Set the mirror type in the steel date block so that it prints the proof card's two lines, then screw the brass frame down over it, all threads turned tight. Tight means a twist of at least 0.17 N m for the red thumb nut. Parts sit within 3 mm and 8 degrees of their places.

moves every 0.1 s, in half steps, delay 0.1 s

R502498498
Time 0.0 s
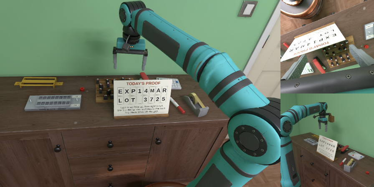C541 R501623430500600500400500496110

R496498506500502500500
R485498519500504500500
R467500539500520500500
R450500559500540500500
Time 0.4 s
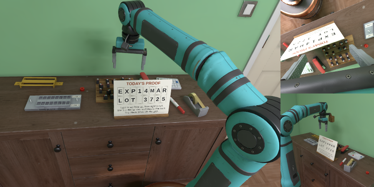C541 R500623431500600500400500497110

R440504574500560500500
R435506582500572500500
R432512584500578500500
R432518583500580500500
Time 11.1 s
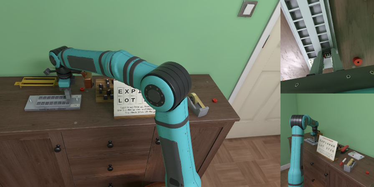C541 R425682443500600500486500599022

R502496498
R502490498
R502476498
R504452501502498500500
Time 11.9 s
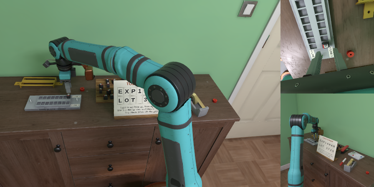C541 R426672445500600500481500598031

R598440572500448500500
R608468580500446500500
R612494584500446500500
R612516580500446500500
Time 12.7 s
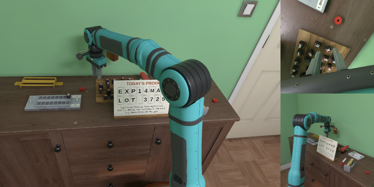C541 R459667470500600499427501568031

R516554509
R508536504
R504518499
R502506499
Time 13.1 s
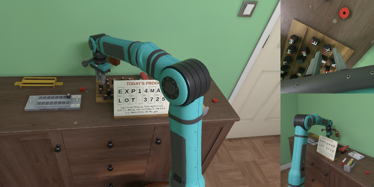C541 R462676472500600500422500563031

hold
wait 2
R500506497
R500516497
R502524499
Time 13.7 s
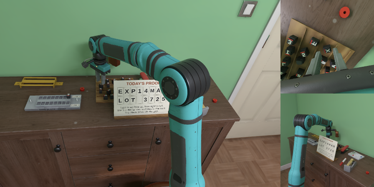C541 R462677472500600500423500563031

R502526499
R503522497
R503518497
R503510497
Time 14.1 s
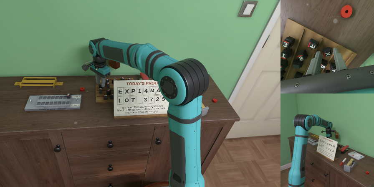C541 R462682472500600500423500563031

R502504499
hold
R502498499500500500469
hold
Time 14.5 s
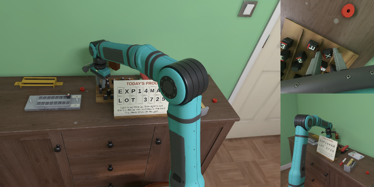C541 R462684472500600500423500563031

hold
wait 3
R502478499
R500456497
R494420492500506500500
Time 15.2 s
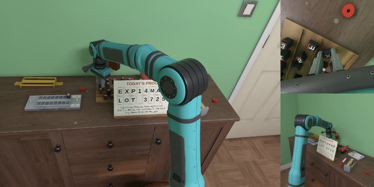C541 R462683472500600500423500563021

R482396484499514498500
R455392467499528498500
R428406448497540497500
R404434431499550496500
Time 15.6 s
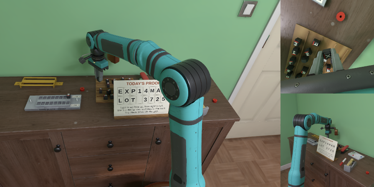C541 R459668470501600500427501569021

R391460421498554496500
R385484417498554496500
R385500416498552496500
R389520420497552496500
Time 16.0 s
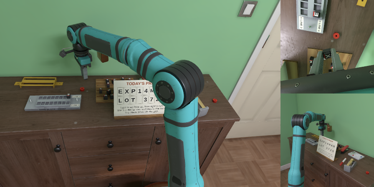C541 R444660459503600499448502586021

R399536428499548497500
R422554444499540497500
R447564460499528498500
R472558478498516500500
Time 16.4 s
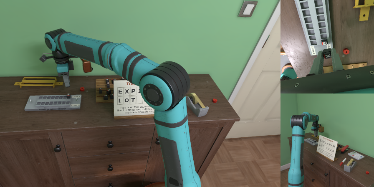C541 R423665445505600497479504598021

R488546488
R499524496
hold
hold
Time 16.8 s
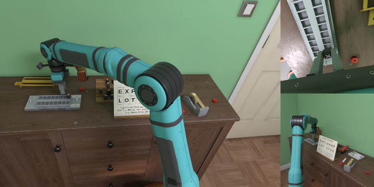C541 R419674443505600496486505599021

hold
R502498498
R502502498
R502506498
R500510498502502500500
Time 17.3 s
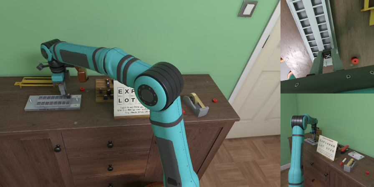C541 R420675443505600496486505599021

R500512498
R500512498
R502510498
R502510498
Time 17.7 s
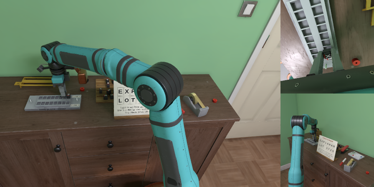C541 R419678443505600496487504599021

R502510498
R502510498
R502508498
R500504500
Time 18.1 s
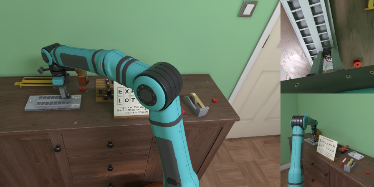C541 R420680443505600496487504599021

hold
R498500502
hold
R500502500501500504500
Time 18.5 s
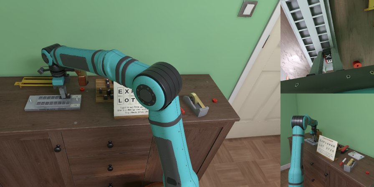C541 R419681443505600496487504599021

R502504498505500507500
R502508498507500509500
R503506496507500507500
hold
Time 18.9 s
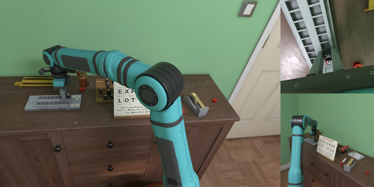C541 R419682443502600499486501599021

hold
R502498498
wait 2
R502498498500500500510
hold
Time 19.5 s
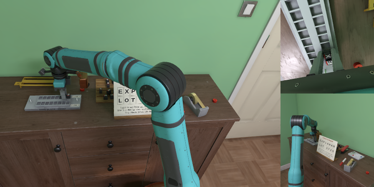C541 R419682443500600500486500599021

hold
R502496498
R502488498
R502472498
R508446503500502502500
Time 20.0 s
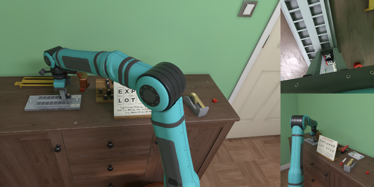C541 R419682443501600500486500599031

R517414510502508502500
R537398523505518505500
R563402542507532509500
R587422559509542511500
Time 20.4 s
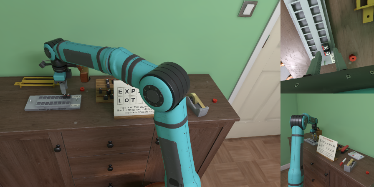C541 R422671444499600501490499600031

R603448573509548512500
R610468576510548514500
R614484577509548515500
R615492580507548517500
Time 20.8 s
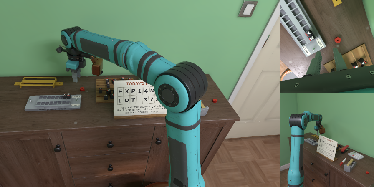C541 R437660456493600507517494598031

R614496579506550517500
R615500580506550517500
R615504578507548517500
R612516575505546518500
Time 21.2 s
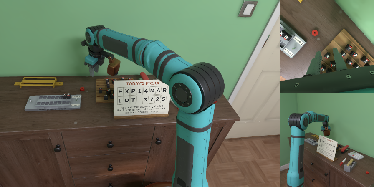C541 R457660470486598514545494589031

R604536570503544517500
R586554559503538515500
R563566542502528512500
R537566523501518507500
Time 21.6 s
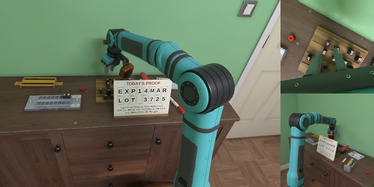C541 R473664481481596519565498576031

R518554510
R509536503
hold
hold
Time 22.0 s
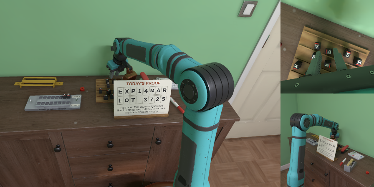C541 R479676485479595522573501568031

R501498499
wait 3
R501506499
R501516499501500501500
R501524499
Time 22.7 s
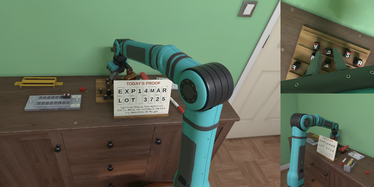C541 R479677486479595522573500568031

R503526497
R503524497
R501518499
R501510499
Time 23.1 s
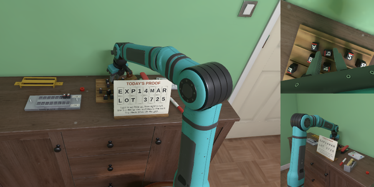C541 R479681485478595522573500568031

R501504499
hold
R501498499500500500469
R501498499
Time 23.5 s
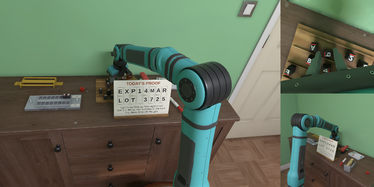C541 R479683486478595522573500568031

hold
hold
hold
hold
R501478499
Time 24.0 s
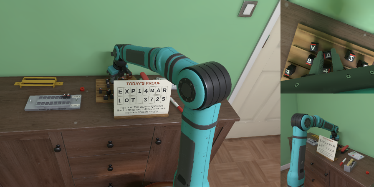C541 R479683486479595522573500568021

R500456497
R493418490501496499500
R478394482500490497500
R451392465498476496500
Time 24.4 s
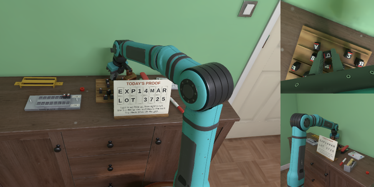C541 R478675485479595522572500569021

R421408446496464496500
R399438430496454496500
R388462422495450497500
R382480418495450496500
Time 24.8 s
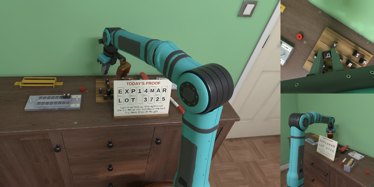C541 R465661476478596516556499583021

R382490418494450499500
R380496419496450500500
R382498416496450500500
R381500417496450501500
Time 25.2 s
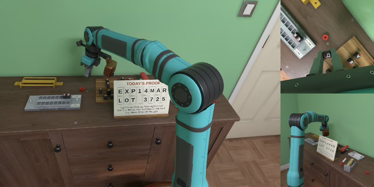C541 R447659464477597508533501594021

R382504418497450503500
R385520422497452505500
R395534428496454504500
R417552441496464504500
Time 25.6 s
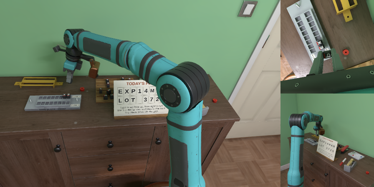C541 R424661449475597498500503600021

R441562457498476504500
R468558475498488504500
R487548488500494502500
R499526496
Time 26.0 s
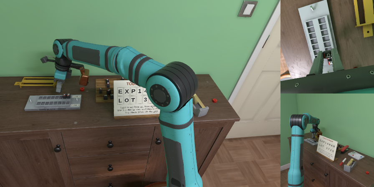C541 R414672442474596492486504599021

R502510498
hold
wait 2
R502500498
R502504498
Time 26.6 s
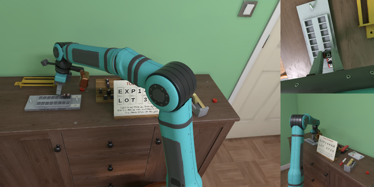C541 R414674442474596492485504599021

R502508498500502500500
R502510498
R502510498
R502512498
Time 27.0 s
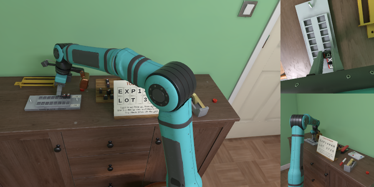C541 R414676442474596492486504599021

R502512498
R502512498
R502510498
R502508498
